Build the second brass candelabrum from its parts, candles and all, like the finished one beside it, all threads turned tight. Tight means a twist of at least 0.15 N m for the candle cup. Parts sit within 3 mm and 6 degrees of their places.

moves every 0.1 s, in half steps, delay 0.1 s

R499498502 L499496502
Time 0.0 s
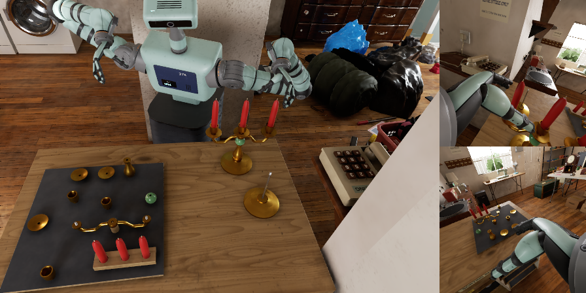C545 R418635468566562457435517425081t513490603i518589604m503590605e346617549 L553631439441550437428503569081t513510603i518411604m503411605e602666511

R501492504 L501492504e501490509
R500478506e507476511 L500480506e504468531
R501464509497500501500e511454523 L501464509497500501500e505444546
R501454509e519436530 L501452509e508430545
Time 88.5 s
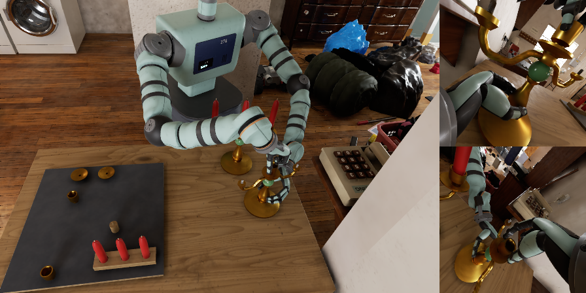C545 R550652382499600501599500516008t496524605i528552605m505538558e467638401 L551686383415526454452500588032t513485604i518441605m504440605e589649491

Rt509506500i495493498
Ri495494498
Rt508504500i494494498
Rt509504499i493495497
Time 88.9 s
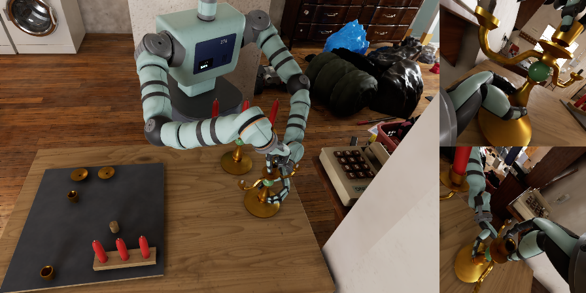C545 R550652382500600501599500516006t499525605i526551605m505538558e467638401 L551686383415526454452500588032t513485604i518441605m504440605e589649491

Rt511504499i493495497
Rt512505498i493495497
Rt511507498i493494498
Rt510508498i494493498
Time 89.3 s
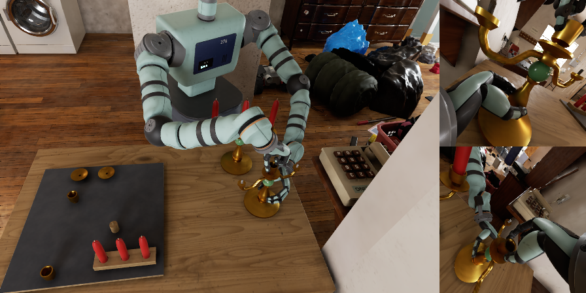C545 R550652382499600501599500516013t506521605i519555605m505538558e467638401 L551686383415526454452500588032t513485604i518441605m504440605e589649491

R499496504t509509498
Rt505499500i498501500
Rt504496500i499504500
Rt502495500i499504500 Lt501479496i500512497m499507498
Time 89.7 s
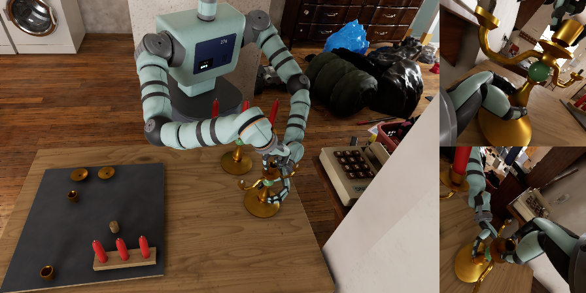C545 R550652382500600501599500516016t512519605i513557605m505538558e467638401 L551686383415526454452500588032t513485604i518442605m504440605e589649491

Rt497497500i503503500
Rt489500500i509500500
Rt484505500i515495500
Rt484508499i513493500
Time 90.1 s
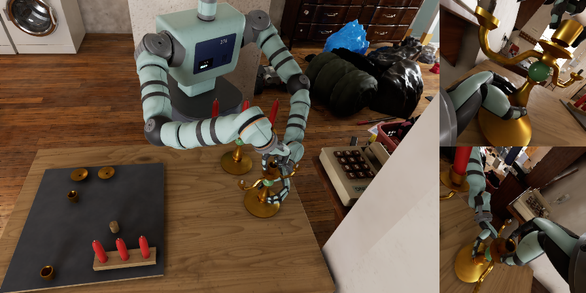C545 R550652383499600501599500516020t507516605i518560605m505538558e467638401 L551686383415526454452499588032t513485605i518441605m503440605e589649491

Rt492509499i507492499
Rt501510500i500491499
Rt507511500i495490498
Rt509507501
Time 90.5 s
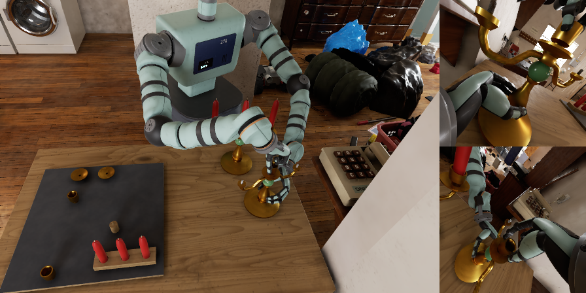C545 R550652383499600501599500516006t497525605i527551605m505538558e467638401 L551686383415526454452499588032t513485605i518441605m503440605e589649491

Rt508505500i495494498
Rt508504500i495494498
Rt509504500i494495498
Rt510504499i493495498
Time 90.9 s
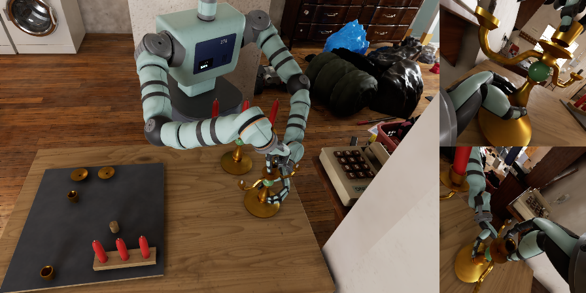C545 R550652382500600501599500516007t500525605i525551605m505538558e467638401 L551686383415526454452499588032t513485605i518441605m503440605e589649491

Rt511505498i493495497
Rt511506498i493494497
Rt511507498i494493497
Ri495492498
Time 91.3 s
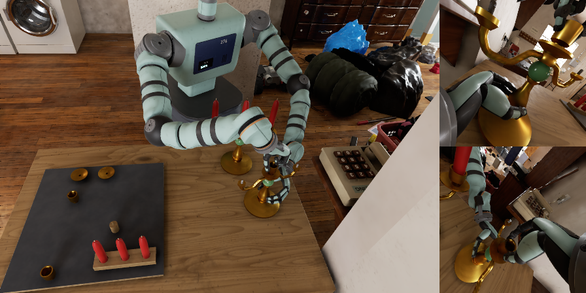C545 R550652382499600501599500516013t507521605i517555605m505538558e467638401 L551686383415526454452499588032t513485605i518441605m503440605e589649491

Rt505500500i496501500
Rt504498500i498503500
Rt502496500i499505500
Rt500497500i501504500
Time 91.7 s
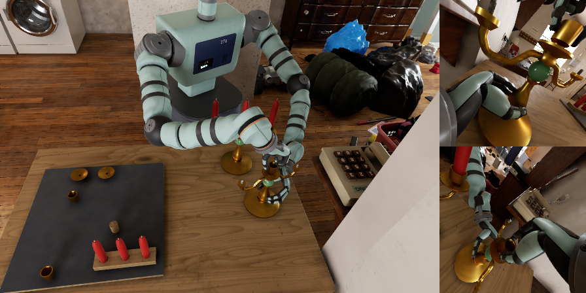C545 R550652382500600501599500516017t513518605i512558605m505538558e467638401 L551686383415526454452499588032t513485605i518441605m503440605e589649491

Rt492498500i507501500
Rt486503500i513497500
Rt483507499i515493500
Rt489509499i510492500
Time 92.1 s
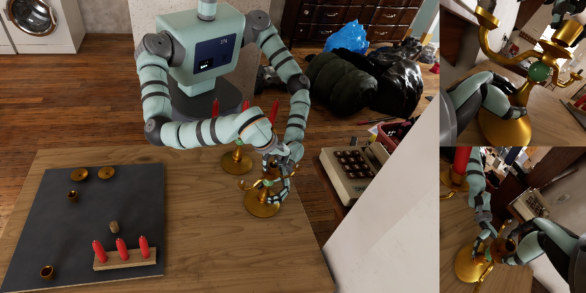C545 R550652382499600501599500516019t504517605i521559605m505538558e467638401 L551686383415526454452499588032t513485605i518441605m503440605e589649491

Rt497509500i503491499
Rt505510500i497490498
Rt508510500i494490498
Rt508506500i495493498
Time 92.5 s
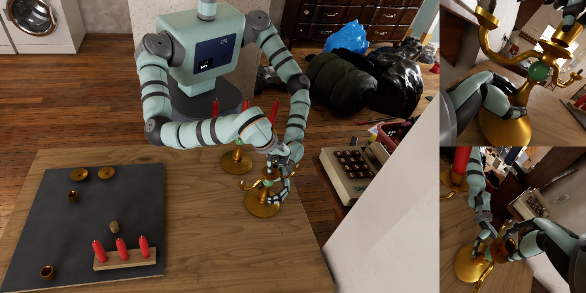C545 R550652382499600501599500516005t498526605i527550605m505538558e467638401 L551686383415526454452499588032t513485605i518441605m503440605e589649491

Rt508504500i495494498
Rt509504500i494495498
Rt509504499i493495497
Rt510505499i492495498
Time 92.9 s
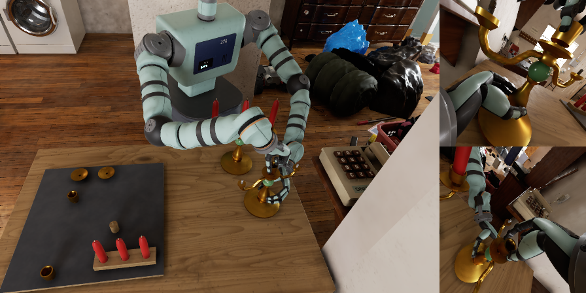C545 R550652382500600501599500516008t501524605i524552605m505538558e467638401 L551686383415526454452499588032t513485605i518441605m503440605e589649491

Rt511505498i493494497
Rt511507498i493494497
Rt511508498i495493498
hold
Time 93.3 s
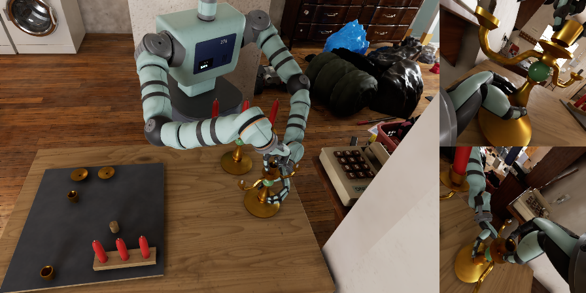C545 R550652382499600501599500516014t508520605i516555605m505538558e467638401 L551686383415526454452499588032t513485605i518441605m503440605e589649491

Rt504499500i498502500
Rt502496500i498504500
Rt501495500i499505500
Rt496497500i504503500
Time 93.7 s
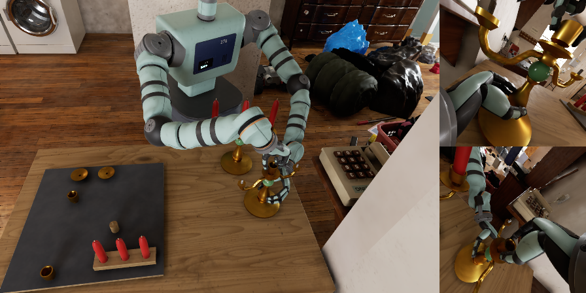C545 R550652382500600501599500516018t513518605i512558605m505538558e467638401 L551686383415526454452499588032t513485605i518441605m503440605e589649491

Rt488501500i511499500
Rt483506500i515494500
Rt485508499i512493500
Rt494509499i506492499
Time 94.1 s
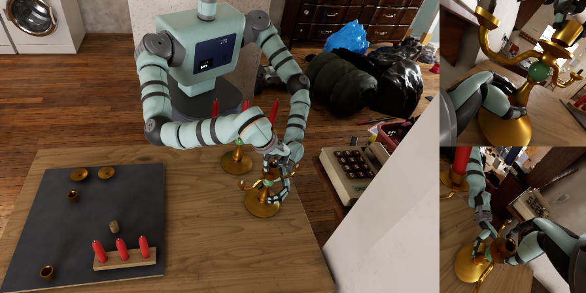C545 R550652382499600501599500516017t500518605i524557606m505538558e467638401 L551686383415526454452499588032t513485605i518441605m503440605e589649491

Rt503510500i499491499
Rt508510500i495489498
Rt509506500i495492498
Ri495494498
